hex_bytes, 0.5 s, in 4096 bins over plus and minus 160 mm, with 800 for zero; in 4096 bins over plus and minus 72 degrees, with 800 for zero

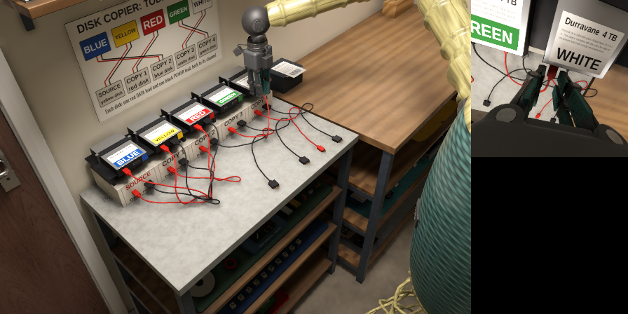R 29 718 1172, 1 100 -2, 71 0 70, 24. Camera 861, -5 65 76, 100 7 0

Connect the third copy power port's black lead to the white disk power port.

7177E96AF8027FF7F3A69
